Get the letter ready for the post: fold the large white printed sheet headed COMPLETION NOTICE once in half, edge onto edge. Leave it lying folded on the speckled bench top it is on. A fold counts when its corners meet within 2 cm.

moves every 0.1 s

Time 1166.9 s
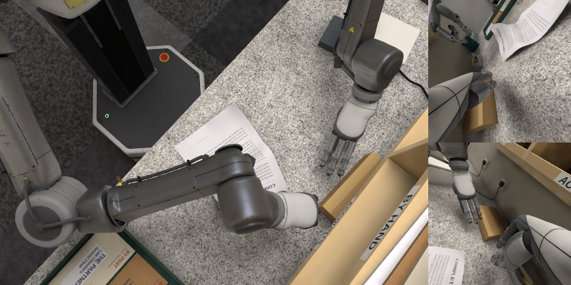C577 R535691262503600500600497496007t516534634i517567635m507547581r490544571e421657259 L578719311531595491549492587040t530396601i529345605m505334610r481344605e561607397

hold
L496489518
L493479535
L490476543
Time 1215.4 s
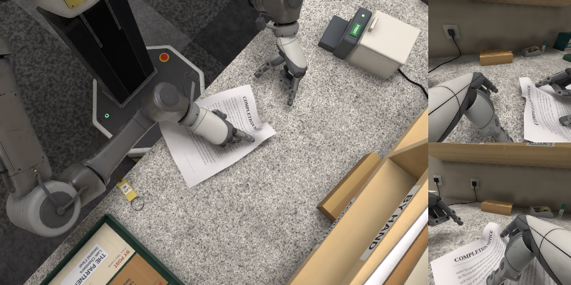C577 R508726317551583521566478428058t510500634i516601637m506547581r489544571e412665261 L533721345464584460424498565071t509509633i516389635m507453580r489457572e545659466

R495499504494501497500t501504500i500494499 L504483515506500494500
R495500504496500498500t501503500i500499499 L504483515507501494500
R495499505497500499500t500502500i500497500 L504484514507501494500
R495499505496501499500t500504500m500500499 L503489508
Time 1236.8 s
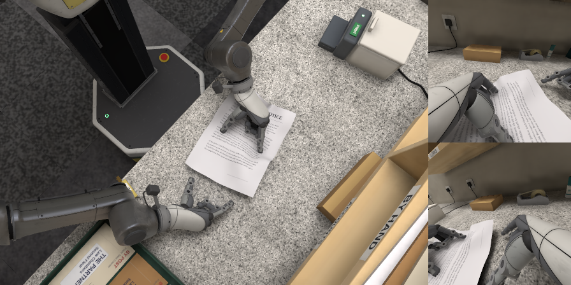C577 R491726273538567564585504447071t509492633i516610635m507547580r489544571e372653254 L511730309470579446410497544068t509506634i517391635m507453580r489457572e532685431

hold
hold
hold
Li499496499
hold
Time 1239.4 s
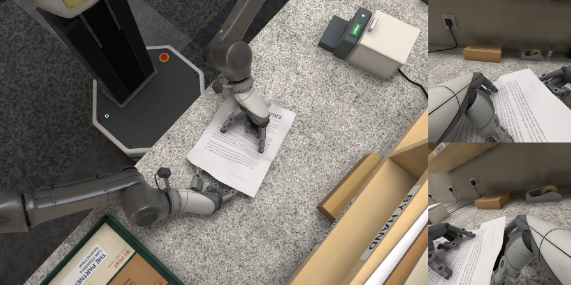C577 R497726283538566565585504447071t509492633i516610635m507547580r489544571e374661258 L511730309470579446410496544069t509506634i516389635m507453580r489457572e532685431

R503480507498500501500
R504479508 Li500501500
R505480510e504492494
R506480512e506493495 Li500501500
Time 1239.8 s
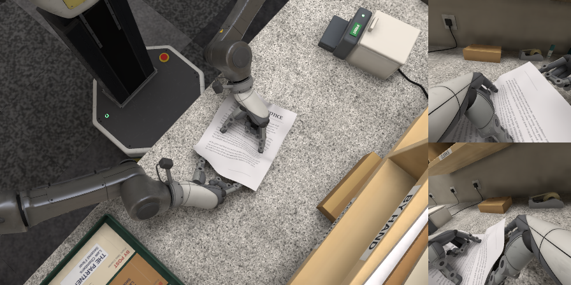C577 R498718287537567564584504447071t509492633i516610635m507547580r489544571e374659256 L511730309470579446410496544068t509506634i516390635m507453580r489457572e532686431

R507482514e506497497
R509484516e508501499
R510489519e510506501
R511492521e512509503 Li499502500
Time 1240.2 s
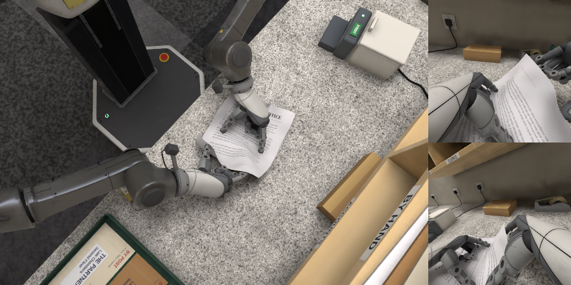C577 R502713293537567564585504447071t509492633i516610635m507547580r489544571e377659256 L511730309470579446410497544068t509506634i517390634m507453580r489457572e532686431

R511499520 Li499504501
R510506518 Li499505501
R508512516 Li500506502
R507514514m500500501 Li500507502
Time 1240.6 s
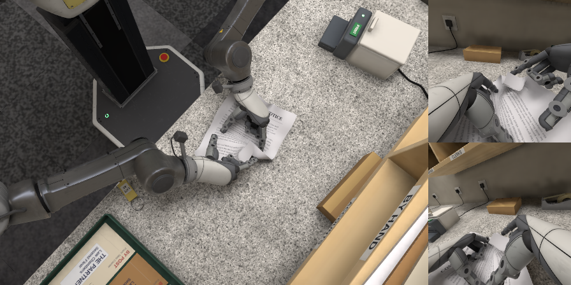C577 R506715300537567564585504447071t509492633i516610635m507547580r489544571e381665259 L511730309471579446410497544067t509506634i517392635m507453580r489457572e532686431

R505515510 Li499508502
R504515508 Li499508502
R502510506 Li498508501
R500504503 Li498509501
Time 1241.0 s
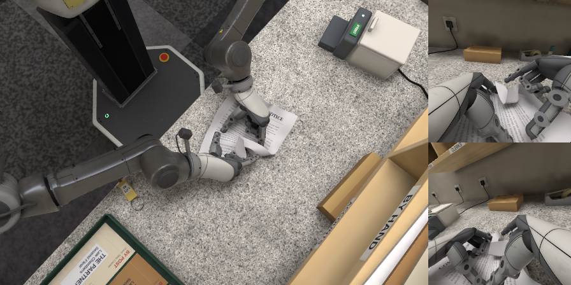C577 R508720303537567564585504447071t509492633i516610635m507547581r489544571e383671263 L512730309471579445410498544066t509506634i517395636m507453580r489457572e532686432

hold
hold
hold
Rm500500499 Li498505501
Li498506501
hold
hold
hold
hold
hold
Rm500499500
hold
hold
hold
hold
hold
Rm500500499
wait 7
Rm500499500
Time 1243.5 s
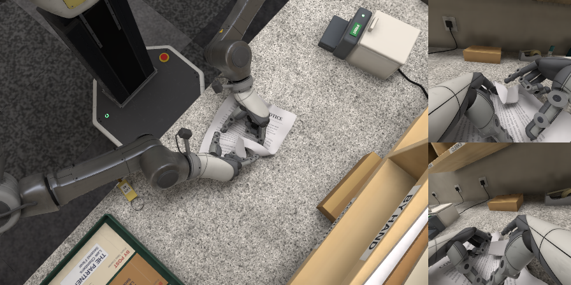C577 R507721303537567564585504447071t509492633i516610635m507547580r489544571e383671263 L512730309471579445410498544064t509506634i517398637m507453580r489457572e532686432

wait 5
Rm500500499 Li498505500
hold
Li498505501
hold
Rr500499500
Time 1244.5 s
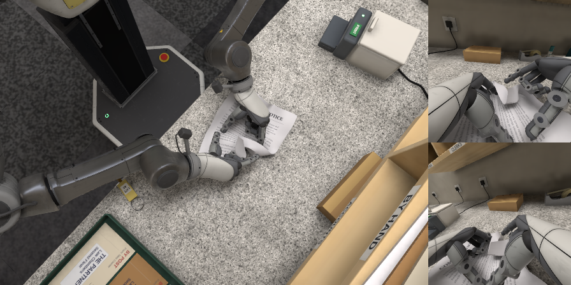C577 R507721303537567564585504447071t509492633i516610635m506547580r489544571e383671263 L512730309471579445410498544064t509506634i516399637m507453580r489457572e532686432

hold
R500500501
Li499503500
Rr500501500
Rm501500500 Li499502500
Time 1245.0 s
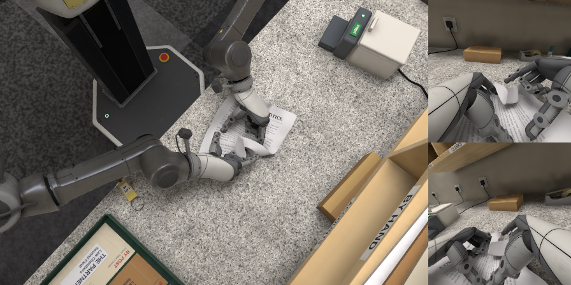C577 R508721303537567564585504447071t509492633i516610635m506547580r489543571e383671263 L512730309471579445410498544064t509506634i516398637m507453580r489457572e532686432

hold
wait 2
Rm499500500
hold
hold
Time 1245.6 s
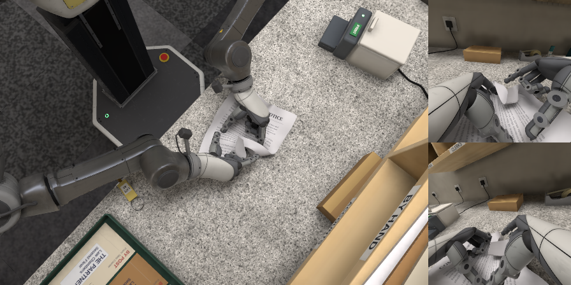C577 R508721303537567564585504447071t509492633i516610635m506547581r489544571e383671263 L512730309471579445410498544064t509506634i516398637m507453580r489457572e532686432

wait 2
Rm500499501
hold
Rr500499500
hold
Rm501500499
hold
R500496501r500501500
R499487499499500501500m500500499
R498478497
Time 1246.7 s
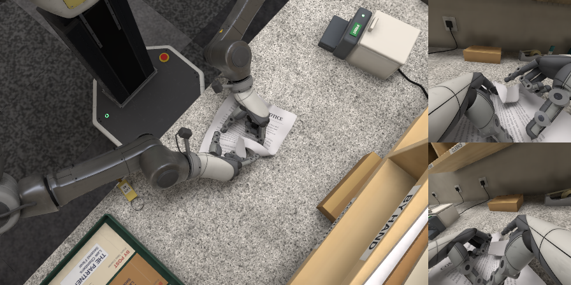C577 R507719303537568564585504447071t509492633i516610635m507547580r489544571e383670262 L512730309471579445410498544064t509506634i516398637m507453580r489457572e532686432

R496476494498500501500
R494479492498500501500
R493485490498500501500
R491489487497500501500e496479488
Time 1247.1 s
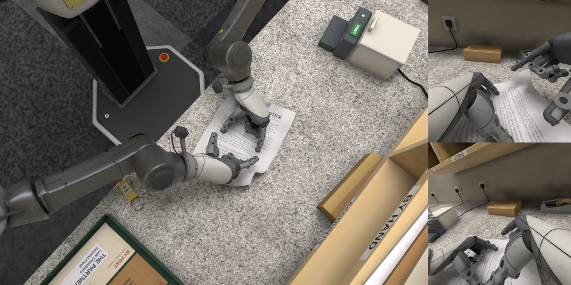C577 R505710299536570562584504446071t509492633i516610635m507547580r489544571e381663257 L511730309471579446410497544064t509506634i516399637m507453580r489457572e532686431

R487492483497500502500e492476488 Li499501500
R484492478497500502500
R480493473497500502500
R477495470496500502500
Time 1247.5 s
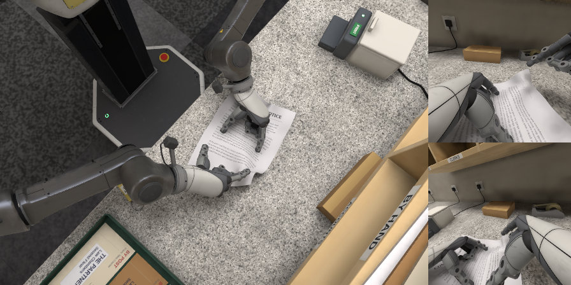C577 R499707290534573558584504446071t509492633i516610635m507547580r489544571e376652253 L511730309471579446410497544064t509506634i516398637m507453580r489457572e532686431

R475497466496500502500
R477497468497500502500
R486498481
Li500502500
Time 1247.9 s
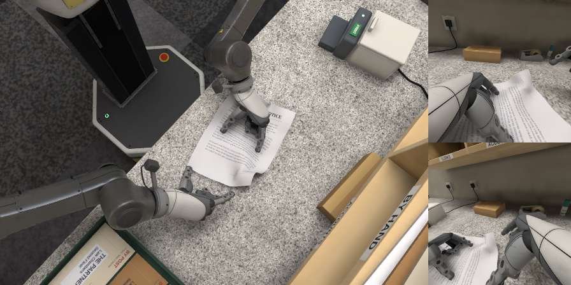C577 R490707277533577555584503446071t509492633i516610635m507547580r489544571e369642251 L511730309471579446410497544064t509506634i516398637m507453580r489457572e532686432

hold
hold
hold
Li499503501
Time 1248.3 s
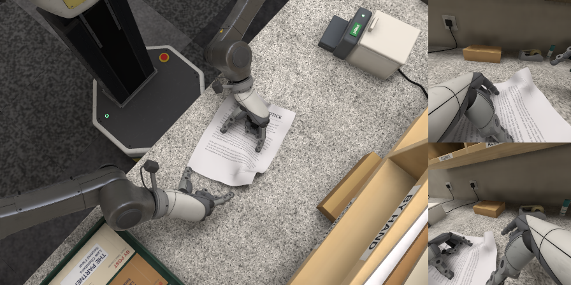C577 R490707277533577555584503446071t509492633i516610635m507547580r489544571e369642250 L511730309471579446410497544064t509506634i517398636m507453580r489457572e532686431

hold
hold
hold
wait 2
Li499502500
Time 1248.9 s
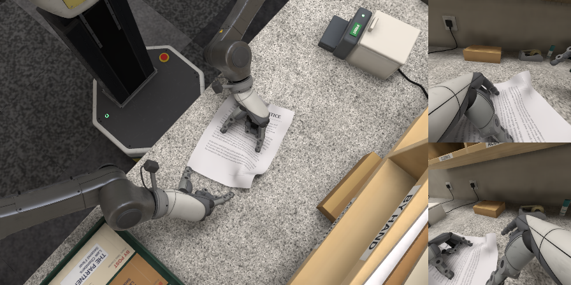C577 R490707277533577555584503446071t509492633i516610635m507547580r489544571e369642250 L511730309471579446410497544064t509506634i516399637m507453580r489457572e532686431

R498504500501500499500t501504500i500494501 Li499501500
R496513497503500498500t501507500i500490501
R495520496505500496500t502509500i500489500
R495522496506500496500t502510500i500490500 Li500501500
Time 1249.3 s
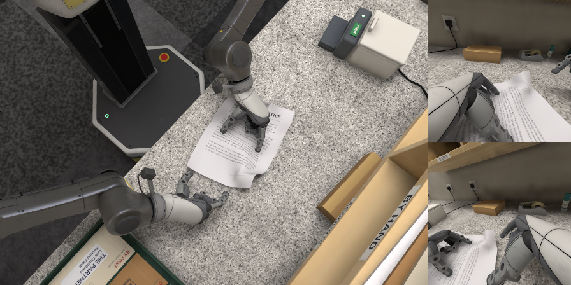C577 R489713276535572559584503446056t510501634i516598635m507547580r489544571e367645252 L511730309471579446410497544064t509506634i516398637m507453580r489457572e532686431

R495522496506500496500t502510500i500490500 Li499500500
R497520498506500496500t502510500i500495500
R498518499506500496500t501505500i500495500
R498516500505500497500t501505500i500496500
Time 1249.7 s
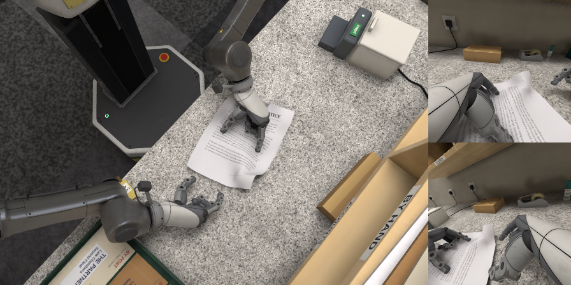C577 R488721275539565566585503447041t512511634i516590635m507547580r489544571e367651254 L511730309471579446410497544064t509506634i516398637m507453580r489457572e532686431

R499514502503500498500t500502500 Li500499499
R500513503502500499500t500507500i500493500m500500498r500500498
R501512503503500499500t500501500i500499500m500500501r500499500
R502511504503500498500t500501500i500498500m500500501
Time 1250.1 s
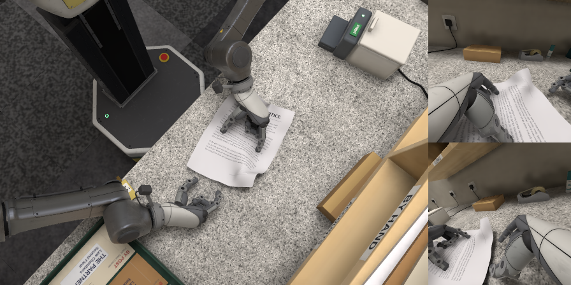C577 R488726276540560569585504447035t513515634i516585636m507547580r489543571e369655256 L511730309470579446410497544064t509505634i517398636m507453580r489457572e532686431

R502510504502500498500t500499500i500503500r500500501
R502508505502500499500t500499500 Li499501501
R503506505502501499500 Li499502501
Li499503501
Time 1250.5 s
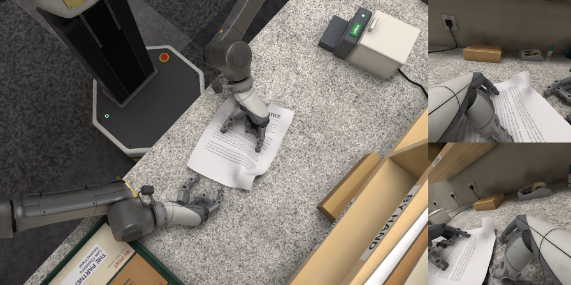C577 R489730277542557570585504447037t513514634i516587636m507547580r489543571e370658257 L511730309471579446410497544064t509505634i517398637m507453580r489457572e532686431

hold
R500499501500500500500 Li500502500
Li500501500
hold
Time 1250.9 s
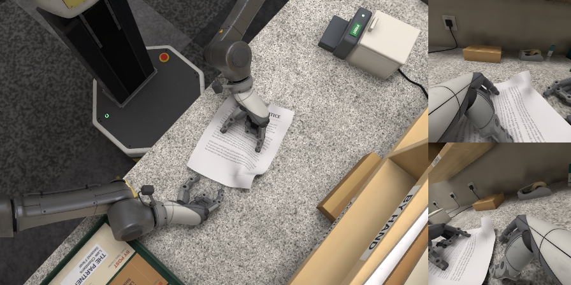C577 R489730277542557570585504447037t513514634i516587636m507547580r489543571e370659258 L511730309471579446410497544064t509506634i517398637m507453580r489457572e532686431

Li499500500
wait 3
R494498502
R488498504 Li499500500
R484498506 Li499499500
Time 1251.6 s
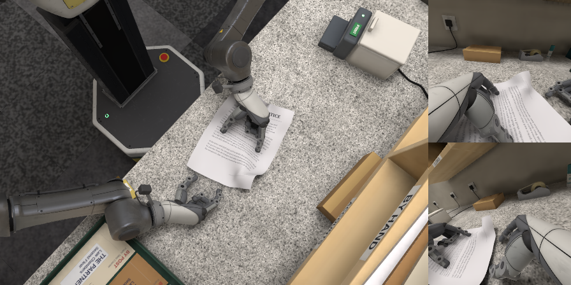C577 R488730277542558570585504447037t513514634i516587636m507547580r489543571e368659258 L511730309471579446410497544064t509506634i517398637m507453580r489457572e532686431

R483499507
R482499509
R480499511 Li499499499
R478499514 Li499498499
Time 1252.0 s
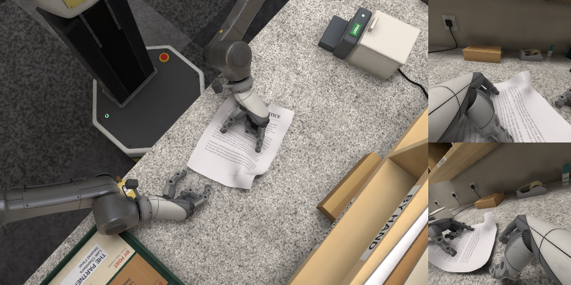C577 R479729281542558570584504447037t513514634i516587636m507547580r489543571e360659261 L511730309471579446410497544064t509505634i516397637m507453580r489457572e532686431

R477499515 Li500497499
R477500516
R478500515
R482500513
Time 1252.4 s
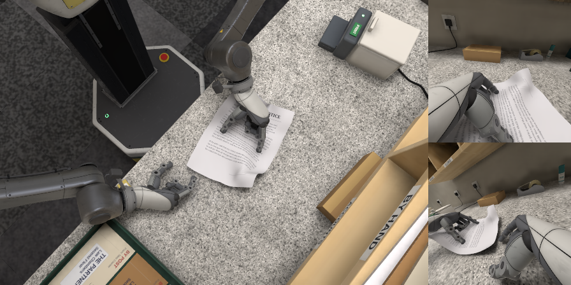C577 R469729287542558570584504447037t513514634i516587636m507547580r489543571e350659265 L511730309470579446410497544065t509505634i516395636m507453580r489457572e532685431

R488500511 Li500501500
R495500512
R500500513 Li500502500
R504501514
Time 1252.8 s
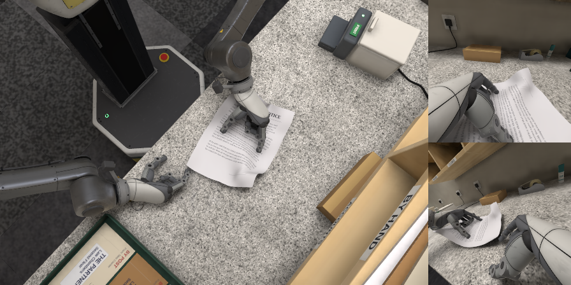C577 R466730291542558570584504447037t513514634i516587636m507547580r489543571e346661269 L511730309470579446410497544065t509505634i517395636m507453580r489457572e532685431

R506500514 Li499503501
R506499512 Li499503501
R505499510 Li500504501
R505499507 Li500504501
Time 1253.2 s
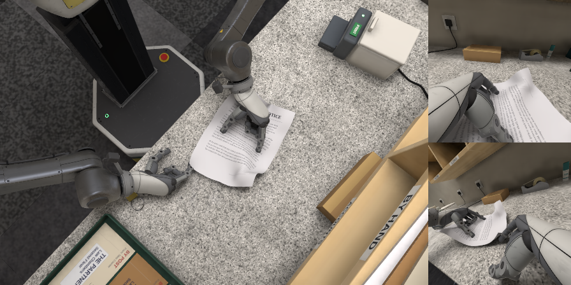C577 R469730296542557570585504447037t513514634i516587636m507547580r489543571e347665271 L511730309471579446410497544064t509506634i516397636m507453580r489457572e532686431

R505499505
R508498501
R511497497
R513497494
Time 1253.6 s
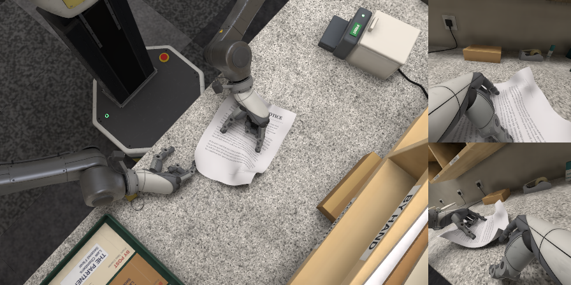C577 R472729296542557571585504447037t513514634i516587636m507547580r489543571e349666271 L511730309471579446410497544064t509506634i517398637m507453580r489457572e532686431

R514498492 Li499501500
R514498492
R514497494 Li499500500
R514497494
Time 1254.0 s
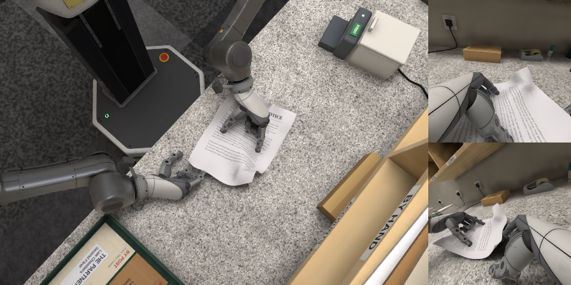C577 R478729293542557571585504447037t513514634i516587636m507547580r489543571e355666267 L511730309471579446410497544064t509506634i517398637m507453580r489457572e532686431

R514497494 Li499499499
R514497494
R514497494 Li499499499
R514497494
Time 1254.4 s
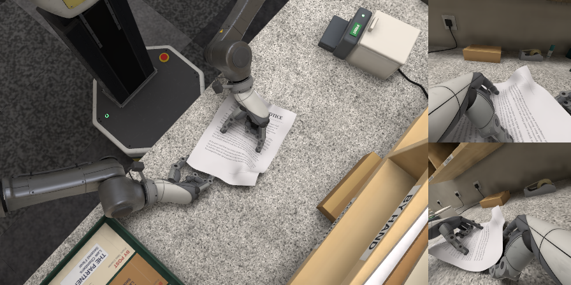C577 R484728290542557571585504447037t513514634i516587636m507547580r489543571e361665264 L511730309470579446410497544064t509506634i517397636m507453580r489457572e532686431

R515496494 Li499500500
R514496494 Li499501500
R514496495 Li499502501
R515494496
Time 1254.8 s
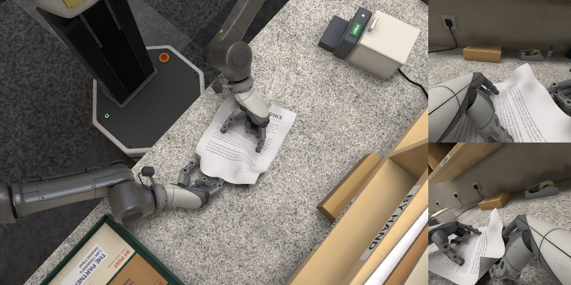C577 R490727287542557571585504447037t513514634i516587636m507547580r489543571e367664262 L511730309470579446410497544064t509506634i516397636m507453580r489457572e532686431

R514495497 Li499503501
R508497498
R503498500 Li499502500
Li499501500
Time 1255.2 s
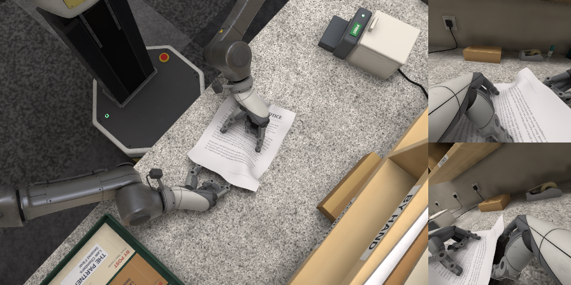C577 R494725286542557571585504447037t513514634i516587636m507547580r489543571e370664260 L511730309471579446410497544064t509506634i516398637m507453580r489457572e532686431

Li499500499
hold
Li500499500
Li500500501
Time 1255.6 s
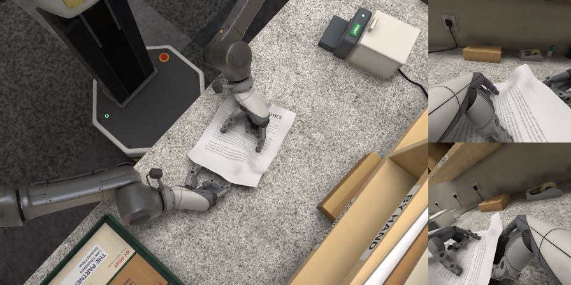C577 R494725286542557570585504447037t513514634i516587636m507547580r489543571e370664261 L511730309471579446410497544064t509506634i516397636m507453580r489457572e532686431

Li500501500
hold
Li499500500
hold
